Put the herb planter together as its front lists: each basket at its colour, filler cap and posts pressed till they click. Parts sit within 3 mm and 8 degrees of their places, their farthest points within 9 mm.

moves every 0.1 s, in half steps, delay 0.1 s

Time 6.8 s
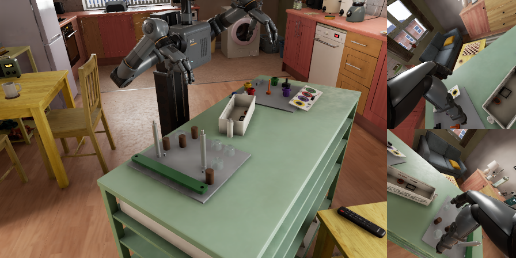C530 R483598528500600499580500440096t517487622i529606624m506607625r482607621e409611579 L574575579499600499420500560096t517513622i529394623m506393625r482393621e583546677

hold
R500494500 L500496500
R500482500e500484500 L500484500e500484500
R500468500e499468502 L500468500e500466500
R499456502e500456500 L499454502e500456500
R500446503e501452496 L500446503e497454500
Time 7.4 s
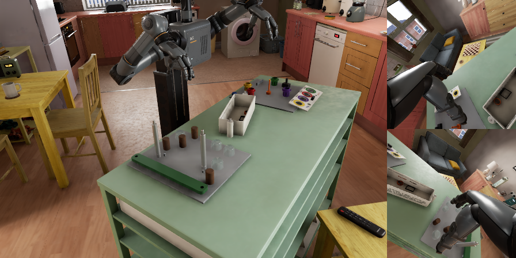C530 R483591528500600500580500440096t517487622i529606624m506607625r482607621e409605579 L574568579499600499420500560096t517513622i529394623m506393625r482393621e583540677

R502450501e501456496 L500450503e497456500
R500462500e500462500 L500460500e500462500
R500462500e500462500 L500462500e501462498
R500460500e500460500 L500462500e500460500
R500464500e499462502 L500464500e500460500
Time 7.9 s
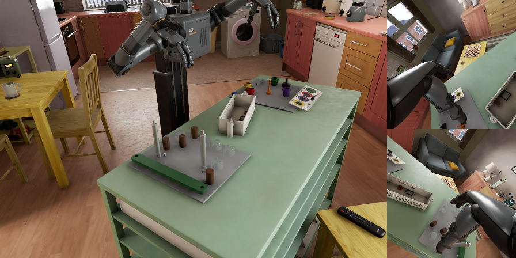C530 R483578528500600499580500440096t517487622i529606624m506607625r482607621e409593578 L575555579499600500420500560096t517513622i529394623m506393625r482393621e583528677

R499464502e499464502 L500464500e500462500
R499468502e499466504 L500468500e503466500
R500482500e498476506 L500482500e504474501
hold
hold
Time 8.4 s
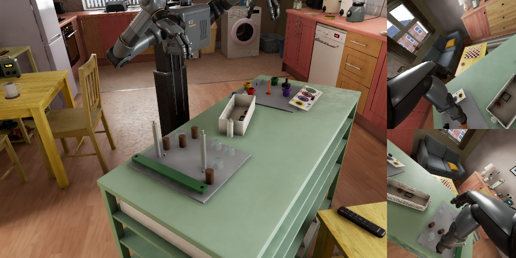C530 R483573528500600499580500440096t517487622i529606623m506607625r482607621e409586579 L574550579500600499420500560096t517513622i529394623m506393625r482393621e583520677

hold
hold
hold
B500500498
B500500493
B500500486
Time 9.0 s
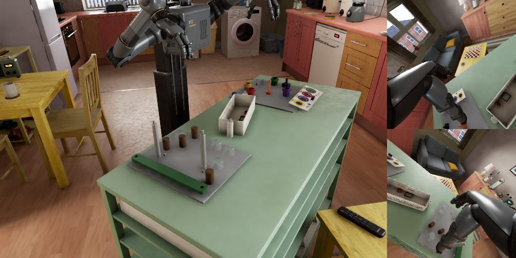C530 R482573528500600499580500439096t517487622i529606623m506607625r482607621e408586579 L574550579499600499421500561096t517513622i529394623m506393625r482393621e583521677

B500500478
B500500472
L496498499 B500500466
R497500500 B500500460
B500500454
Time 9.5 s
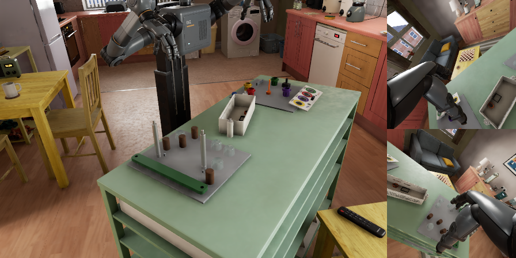C530 R465573529499600500572500431096t517487622i529606623m506607625r482607621e397586588 L562550569499600500428500569096t517513622i529394623m506393625r482393621e582521665

B500500449
B500500444
R497498501 L498500499 B500500439
B500500434
B500500430
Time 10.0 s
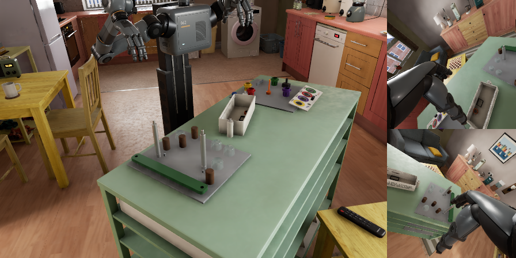C530 R432573536499600500555500417096t517487622i529606623m506607625r482607621e379586608 L535550553499600500445500583096t517513622i529394623m506393625r482393621e576521643

B500500426
R499500502 B500500423
B500500420
B500500418
L498498502 B500500416
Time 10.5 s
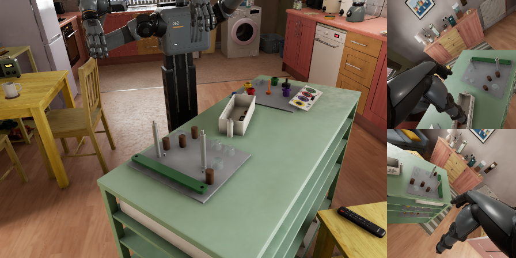C530 R392573556499600500529500404096t517487622i529606623m506607625r482607621e363586641 L496550542499600500471500596096t517513622i529394623m506393625r482393621e561521617

B500500416
B500500415
B500500416
B500500416
B500500417
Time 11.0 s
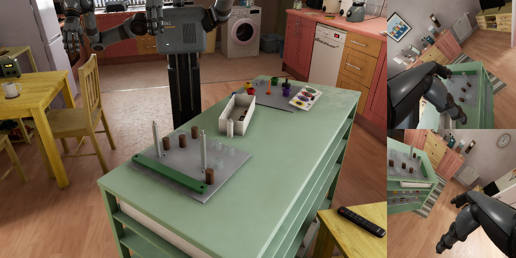C530 R357573590499600500497500400096t517487622i529606623m506607625r482607621e356586680 L451550545499600500503500600096t517513622i529394623m506393625r482393621e537521594

B500500419
B500500421
L503500501 B500500424
B500500428
B500500432
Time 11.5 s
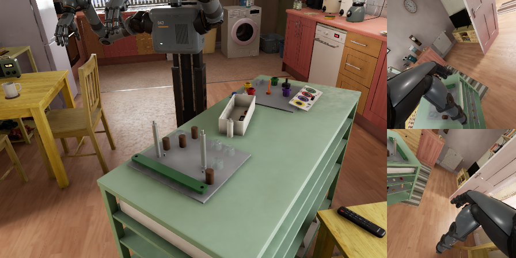C530 R336573630499600500468500405096t517487622i529606623m506607625r482607621e361586716 L413550559499600500532500595096t517513622i529394623m506393625r482393621e509521581

B500500436
B500500441
L502500499 B500500446
B500500452
B500500457
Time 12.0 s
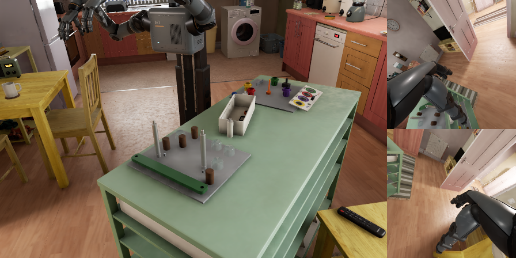C530 R328573663499600500448500414096t517487622i529606623m506607625r482607621e372586741 L388550576500600500552500585096t517513622i529394623m506393625r482393621e487521577

B500500464
R501500496 B500500470
L503500497 B500500476
B500500482
R501498498 L503500497 B500500489
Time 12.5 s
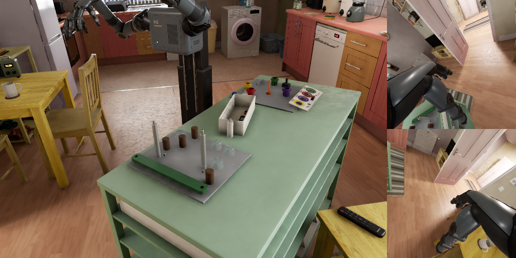C530 R327573679500600500439500421096t517487622i529606623m506607625r482607621e379586752 L377550587499600500561500579096t517513622i529394623m506393625r482393621e476521577

hold
B508500500
B521500501
B535500501
B547500501
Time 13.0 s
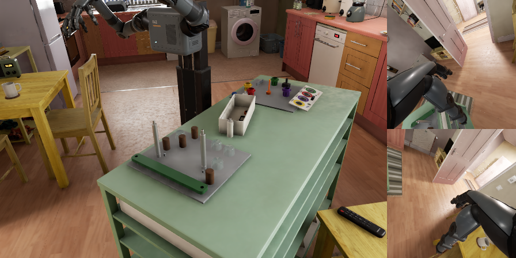C530 R324572675499600500438499421096t517487622i529606624m506607625r482607621e375586747 L373549582499600500562501579096t517513622i529394623m506393625r482393621e470521570

B555500501
B559500501
B558500501
B553500501
B545500500
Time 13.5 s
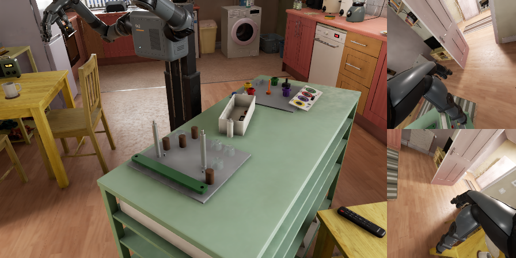C530 R303573648500600501439500421096t517487622i529606623m506607625r482607621e356586722 L353550556500600501561500579096t517513622i529394623m506393625r482393621e452521546

B534500500
B520500500
B507500501
B500500505
B498500511
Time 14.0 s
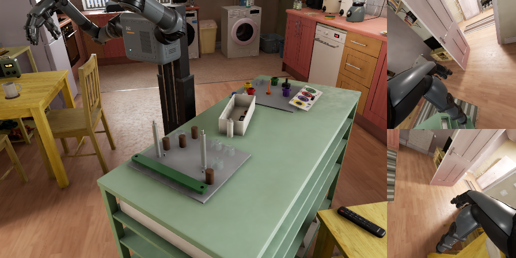C530 R297573640500600501439500421096t517487622i529606623m506607625r482607621e349586714 L348550548500600501561500579096t517513622i529394623m506393625r482393621e446521538

B499500519
L498502493 B500500527
R496502489 L498504490 B501500534
B500500540
L506498500 B500500545
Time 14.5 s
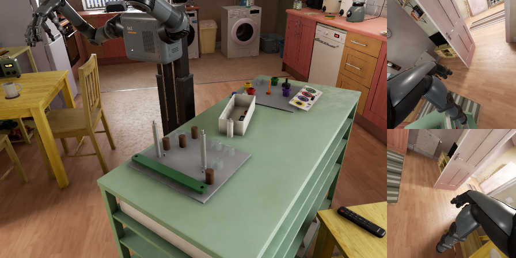C530 R298573623500600500448500415096t517487622i529606623m506607625r482607621e342586703 L358550537500600501552500585096t517513622i529394623m506393625r482393621e457521538

L506496503 B500500550
B500500555
R500500497 B500500561
B500500566
B500500570
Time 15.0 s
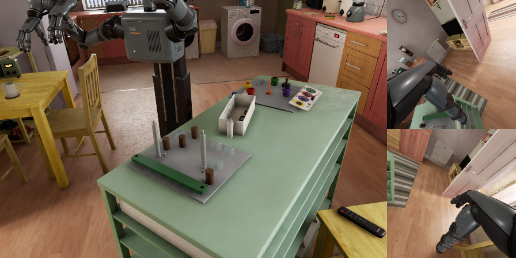C530 R306573591499600500468500405096t517487622i529606623m506607625r482607621e332586678 L383550520499600500532500595096t517513622i529394623m506393625r482393621e480521542

B500500573
R503498501 L505498502 B500500577
B500500580
R502500499 B500500582
B500500583
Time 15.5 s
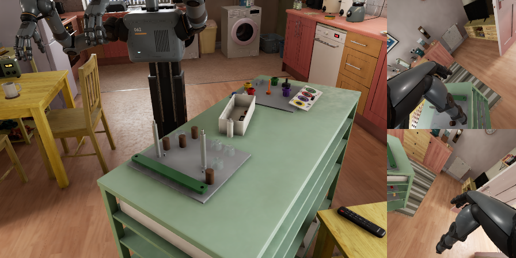C530 R330573547499600500500500400096t517487622i529606623m506607625r482607621e326586642 L426550505499600500500500600096t517513622i529394623m506393625r482393621e508521555

B500500584
B500500584
B500500584
B500500584
B500500582
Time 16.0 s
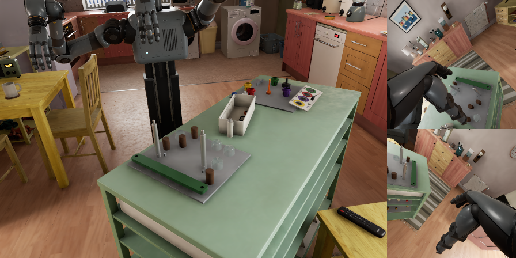C530 R362573517499600500528500404096t517487622i529606623m506607625r482607621e332586603 L466550504499600500472500596096t517513622i529394623m506393625r482393621e532521578

B500500580
B500500577
B500500574
B500500571
B500500567
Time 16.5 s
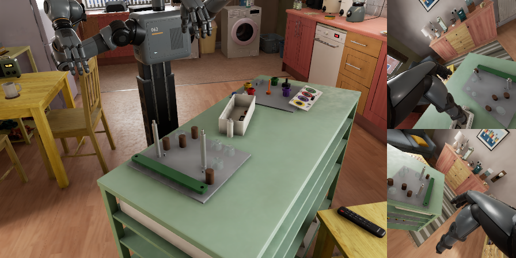C530 R401573497499600500554500416096t517487622i529606623m506607625r482607621e349586571 L505550514499600500446500584096t517513622i529394623m506393625r482393621e547521604

B500500562
R497500501 L498500499 B500500556
B500500551
B500500545
B500500539
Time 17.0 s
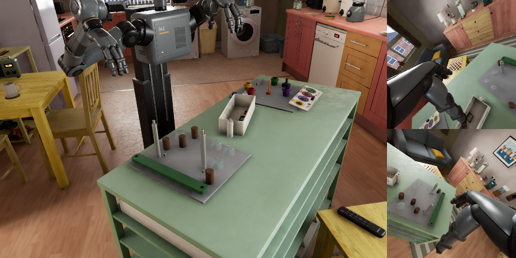C530 R435573490499600500572500430096t517487622i529606623m506607625r482607621e366586551 L532550530499600499428500570096t517513622i529394623m506393625r482393621e552521625

B500500533
L497500501 B500500526
R497500501 B500500520
B500500513
R497500500 L497498498
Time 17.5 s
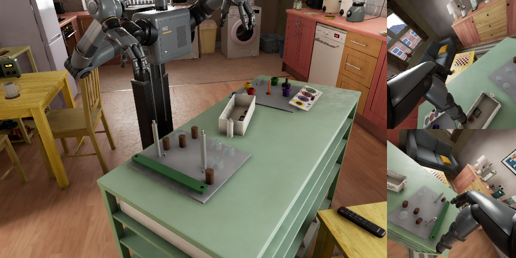C530 R447573489499600499577500436096t517487622i529606623m506607625r482607621e375586544 L540550537499600499423500564096t517513622i529394623m506393625r482393621e554521634

hold
hold
hold
hold
hold
hold
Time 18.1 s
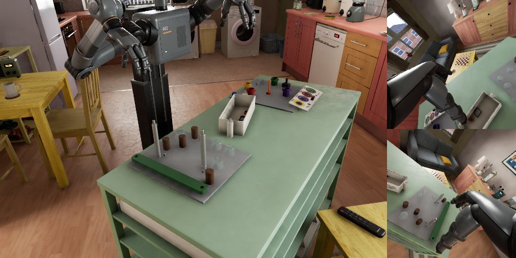C530 R447573489500600499577500436096t517487622i529606623m506607625r482607621e375586544 L540550536499600499423500564096t517513622i529394623m506393625r482393621e553521634

L496502499499500504500
L486508495497502510500
L476514492494506518500
L464518491490506527500
L454518491487506538500e521526508
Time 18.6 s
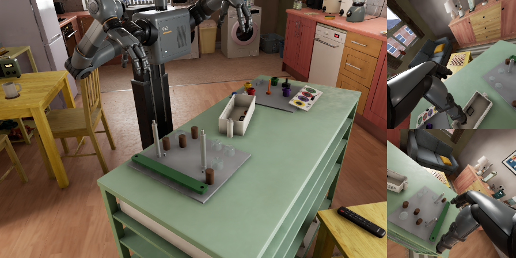C530 R446573489500600499577500436096t517487622i529606623m506607625r482607621e374586544 L534552535486599495425493566096t517513622i529394623m506393625r482393621e556524634

L444516488486506549500e523532510
L434508488483506560500e529544512
L429494492480504570500e534554515
L432476494480500580500e534560518
L440456497480494590500e533568520
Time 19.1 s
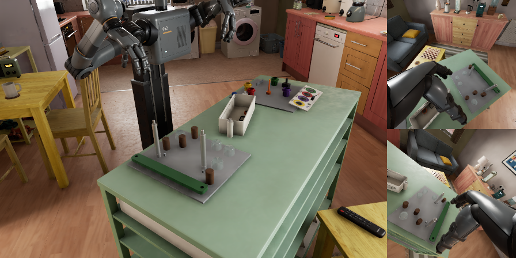C530 R446573489500600500577500436096t517487622i529606623m506607625r482607621e375586544 L513549531428566481444461573096t517513622i529394623m506393625r482393621e563536637

L456434502481490598500e532572527
L482412507484484608500e532582534
L517396510487480618500e528588539
L559390514490476623500e526590545
L606396519496472629500e518594553
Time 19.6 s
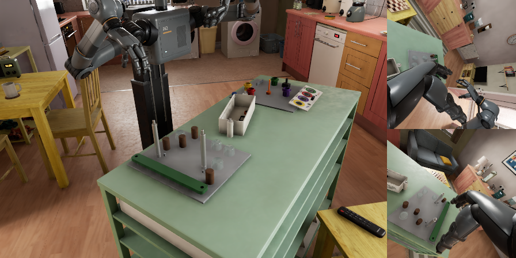C530 R446573489500600500577500436096t517487622i529606623m506607625r482607621e375586544 L514523533409480463485434574096t517513622i529394623m506393625r482393621e571557647

L652414524501470636500e511596558
L693446530506468639500e505592566
L721490538510466640500e497592570
L736540549514466641500e489590574
L736590559516468642500e481584578
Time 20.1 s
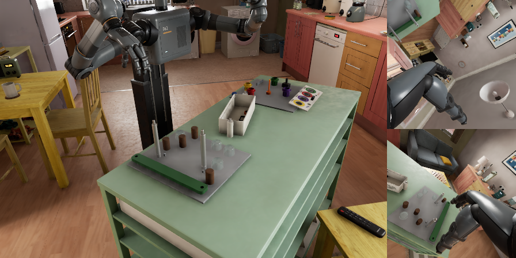C530 R447573489500600500577500436096t517487622i529606623m506607625r482607621e375586544 L570512541503418442545450574096t517513622i529394623m506393625r482393621e572581665

L719638572517468640500
L692682584521468638500e467570580
L664706605521466638500e464556585
L643708632520460640500e466532592
L624682661512452637500e472504594
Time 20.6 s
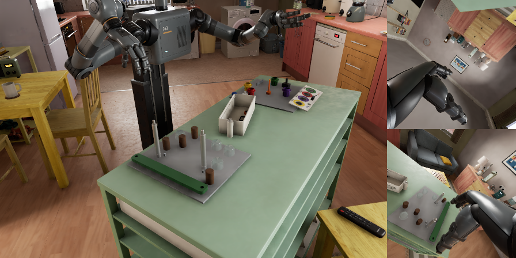C530 R447573489500600500577500436096t517487622i529606623m506607625r482607621e375586544 L623563567587500450550506587096t517513622i529394623m506393625r482393621e564596689

L600636670505446624500e480478587
L574592665498444606500e484464575
L549560652493442592500e486458565
L528538639493442582500e487454558
L512524624493444572500e488452549
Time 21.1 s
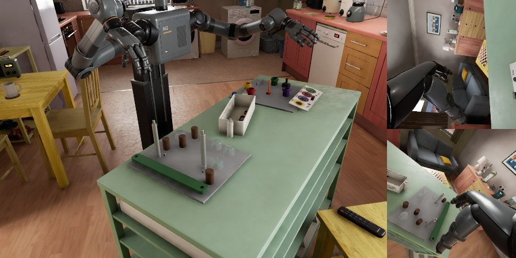C530 R447573490500600500577500436096t517487622i529606623m506607625r482607621e375586544 L640591611561578488482528594096t517513622i529394623m506393625r482393621e559587709

L501512608492448564500e488452543
L494504595494450555500e488454536
L487498580495454546500e487460530
L484494565496460539500e489464524
L483490550498466533500e494462518
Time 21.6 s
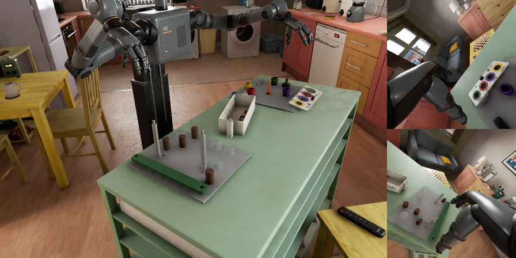C530 R447573490500600499577500436096t517487622i529606623m506607625r482607621e375586544 L636593635518598499433513573096t517513622i529394623m506393625r482393621e555576718

L484490538498472526500e496468512
L487492530498478519500e496476509
L489494522499484514500e494484508
L493496512500490510500e498492503
L498498506e499496502
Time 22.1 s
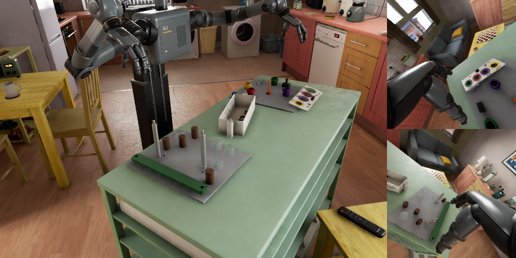C530 R446573490500600499577500436096t517487622i529606623m506607625r482607621e374586544 L632591643501600500419501559096t517513622i529394623m506393625r482393621e554570721

hold
hold
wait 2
L500500500500498500500m500502500
Lm500519499r501511501
Lm500544486r504542495
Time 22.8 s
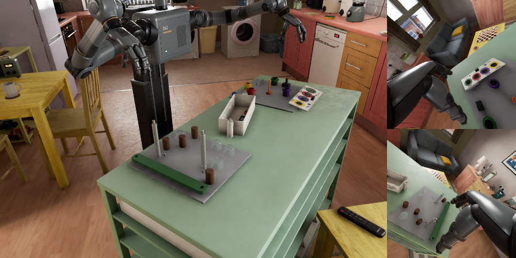C530 R447573489500600499577500436096t517487622i529606623m506607625r482607621e374586544 L632591643500600500418500558096t517513622i529394623m506395625r482393621e554570721

Li500501500m500555464r505563468
Lm500542457r504551449
Lm500519469r501523454
Lr500504476
Lm500501494r500500492
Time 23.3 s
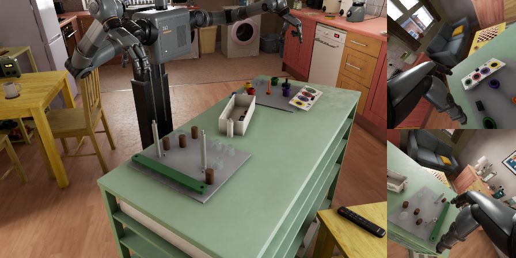C530 R447573489500600499577500436096t517487622i529606623m506607625r482607621e374586544 L632591643500600500418500558071t517513622i529395624m506456580r487460571e554570721

Li500501501m500500495
L500498500t500494502i499511502
L500496500t500489502i498517502
L499490502t500488501
L499484502t500489500i499509499
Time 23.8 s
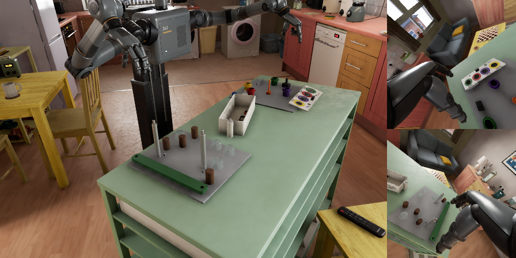C530 R447573489500600499577500436096t517487622i529606623m506607625r482607621e374586544 L632590643500600500418500558056t517505624i528409626m506456575r487460567e554570721

L499492502t500490499i499509499
L500510503t500488500i499510500
L500530503t500487500i499512500
L499540502t500488500i499512500
L500546500t500490500i499511500
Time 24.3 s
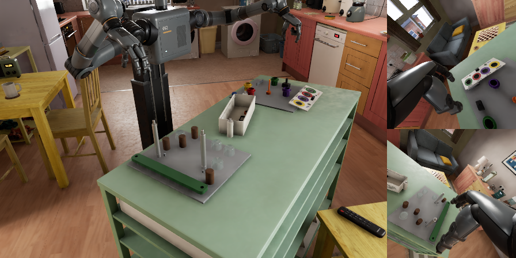C530 R446573489500600499577500436096t517487622i529606623m506607625r482607621e374586544 L632593644500600500418500558030t517487624i526424625m506456575r487460567e553572722

L500552500t500492500i500505500
L498558499t500492500i500504500
L499560502t500499500i500506499r500500499
L500558500t501486497i499518495m500500498r500500497
L500560500t500497500i500499500m500500501r500500499
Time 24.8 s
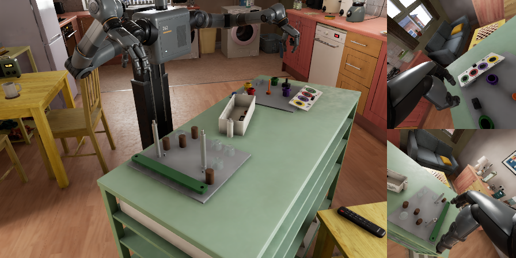C530 R447573489500600499577500436096t517487622i529606623m506607625r482607621e374586544 L632608644500600500418500558014t517477624i525436625m506456575r487460567e551578723

L500558500t500489498i499506498m500500499
L499560502t499504501i501491502m500500501r500500502
L499558502r500500501
L498556499
L500552500
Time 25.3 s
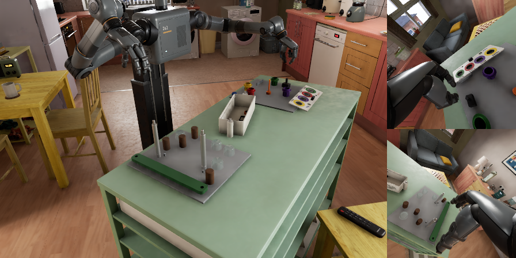C530 R447573489500600499577500436096t517487622i529606623m506607625r482607621e374586544 L632624644500600500418500558010t517473623i525435624m506456575r487460567e549584722

L500548500e496514499
L499542502
L499534502
L500528500
L500520500
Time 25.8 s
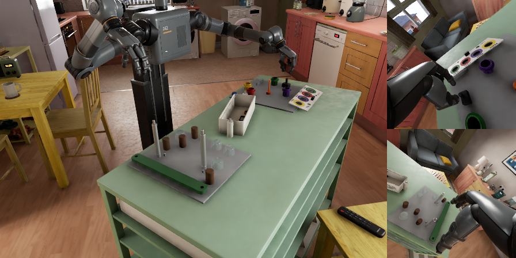C530 R447573489500600499577500436096t517487622i529606623m506607625r482607621e374586544 L632636644500600500418500558012t517474623i525434625m506456575r487460567e548588722

L500514500
L500512500
L500508500
hold
hold
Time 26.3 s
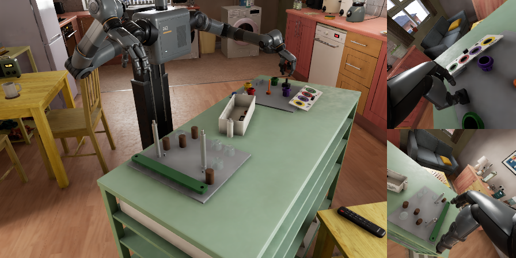C530 R447573489500600499577500436096t517487622i529606623m506607625r482607621e374586544 L632639644500600500418500558012t517474623i525434625m506456575r487460567e548590721

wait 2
L503506502
L506514505t500497500i500501500
L506524505t500498500
L505530504t501495499i500504499m500500498r500500498
L502526501501502498500t500497500i500503500m500500501r500499500
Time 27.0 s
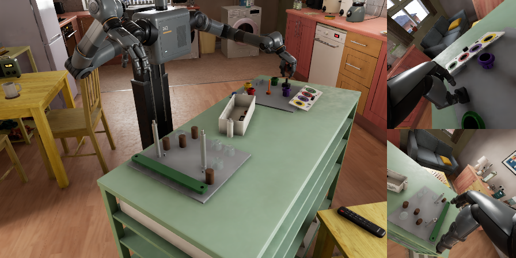C530 R447573489500600499577500436096t517487622i529606623m506607625r482607621e374586544 L633644645500600500418500558009t517472623i525436624m506456574r487460566e548592720

L500518500t500498500i500501500m500500499r500499500
L500510500500500500500t500501501i500499501m500500501r500500501
L500504500t500499500i500501500
Lt501496499i500504499m500500498r500500498
Lt500497500i500504500m500500501r500501500
